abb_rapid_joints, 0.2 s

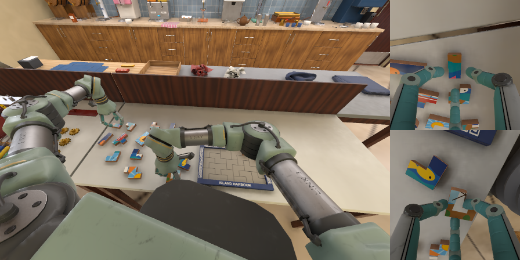R joints 76 -19 -97 93 -137 107 79, 290 202 42, 0 0 -100, -100 0 0, 30, tips 0 -22 146, 20 12 146, -20 12 146. L joints 73 67 -83 51 -118 95 -9, 466 648 44, 1 0 -100, 82 58 0, 46, tips 0 31 147, 27 -15 147, -27 -16 147. Torso joints 356. Base. Head 19 48. Camera 100 30 589, 63 21 -75, 32 -95 0
T_ROB_R: MoveAbsJ [76.2,-19.0,-97.2,92.5,-137.4,106.6,78.5], vmax, fine, tool0;
T_ROB_R: g_MoveTo 29.9;
T_ROB_R: Set_thumb [0.0,-22.1,146.1];
T_ROB_R: Set_index [19.9,11.9,146.2];
T_ROB_R: Set_middle [-20.4,11.8,145.9];
T_ROB_L: MoveAbsJ [73.4,66.6,-82.7,50.8,-118.4,94.6,-9.3], vmax, fine, tool0;
T_ROB_L: g_MoveTo 45.9;
T_ROB_L: Set_thumb [0.0,30.6,146.7];
T_ROB_L: Set_index [26.8,-15.1,146.9];
T_ROB_L: Set_middle [-27.2,-15.5,146.8];
Set_torso [356.0];
Set_base [0.0,0.0,0.0];
Set_head [18.8,48.1];

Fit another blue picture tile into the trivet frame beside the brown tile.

T_ROB_R: MoveAbsJ [80.4,-11.4,-97.0,99.8,-133.4,104.6,67.4], vmax, fine, tool0;
T_ROB_R: g_MoveTo 15.0;
T_ROB_R: Set_thumb [0.0,-10.3,140.8];
T_ROB_R: Set_index [5.5,2.9,138.8];
T_ROB_R: Set_middle [-7.1,4.1,139.5];
T_ROB_L: MoveAbsJ [73.4,66.6,-82.8,51.0,-118.5,94.6,-9.1], vmax, fine, tool0;
T_ROB_L: g_MoveTo 46.3;
T_ROB_L: Set_thumb [0.0,30.7,146.7];
T_ROB_L: Set_index [27.5,-15.9,147.2];
T_ROB_L: Set_middle [-27.6,-16.1,146.8];
Set_base [-0.1,-0.1,0.0];
